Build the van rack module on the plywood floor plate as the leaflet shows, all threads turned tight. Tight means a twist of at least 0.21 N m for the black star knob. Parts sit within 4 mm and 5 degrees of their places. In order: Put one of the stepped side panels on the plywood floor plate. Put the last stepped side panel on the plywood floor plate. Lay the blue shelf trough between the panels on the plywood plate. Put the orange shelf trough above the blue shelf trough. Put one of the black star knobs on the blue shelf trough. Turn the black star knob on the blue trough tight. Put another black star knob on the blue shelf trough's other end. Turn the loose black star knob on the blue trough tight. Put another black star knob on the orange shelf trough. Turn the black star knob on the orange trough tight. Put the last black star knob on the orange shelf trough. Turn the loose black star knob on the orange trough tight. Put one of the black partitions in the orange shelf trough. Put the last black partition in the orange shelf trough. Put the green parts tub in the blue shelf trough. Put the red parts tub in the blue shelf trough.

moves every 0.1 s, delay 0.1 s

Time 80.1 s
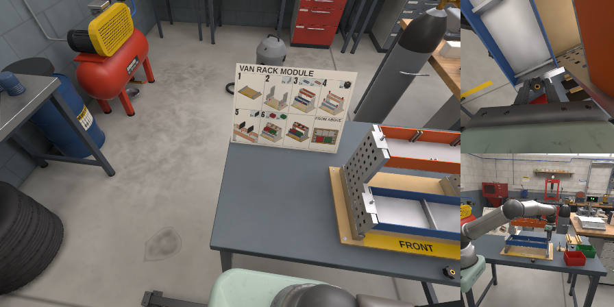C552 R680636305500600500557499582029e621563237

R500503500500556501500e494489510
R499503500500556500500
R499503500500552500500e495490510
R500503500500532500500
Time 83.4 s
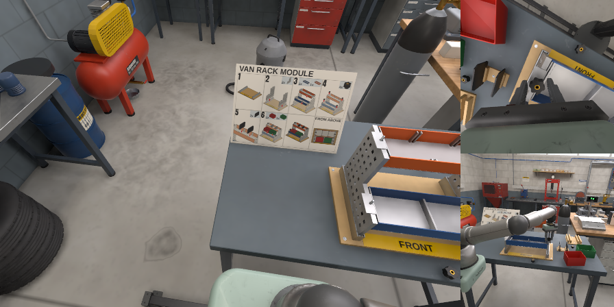C552 R680637305500600500412500453040e628581230

R499501500500445500500e504511500
R500500500500445500500
R500500500500445500500e503509500
R500500501500445500500
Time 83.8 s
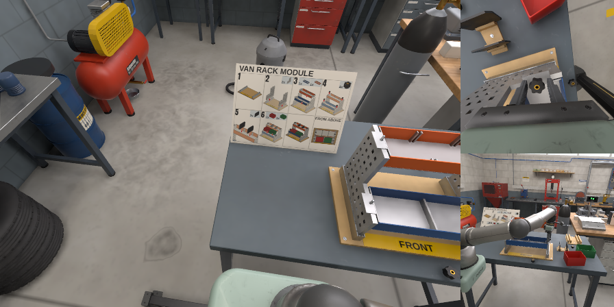C552 R680637304500600500476500403040e630585229

R500500500500445500500e502509499
R500500500500458499500
R500500500500480500500
R500500500500495500500
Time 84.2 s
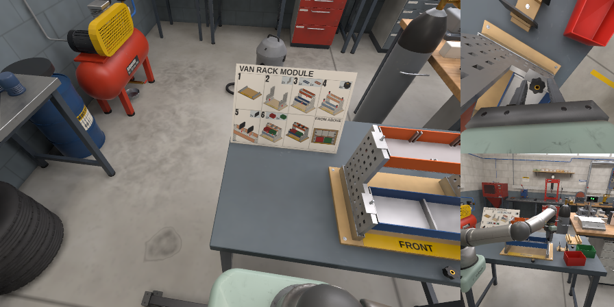C552 R680637305500600500549500413040e631589229

hold
R500500500500500500460
hold
R500500500
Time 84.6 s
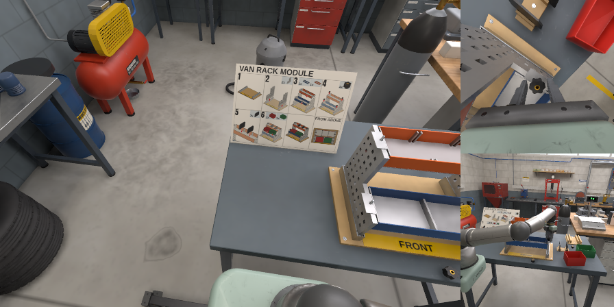C552 R680637305500600500553500416038e631589229

hold
R500500500500513500500
R500500500500535500500e499497500
R500500500500550500500
